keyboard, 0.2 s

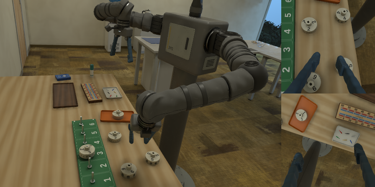R -68 358 1165, 0 100 0, -75 0 66, 124. L 51 532 690, -7 87 49, 99 1 12, 40. Camera 637, 5 44 90, 99 -11 0

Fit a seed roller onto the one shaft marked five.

L> d31 f8 w2 e8
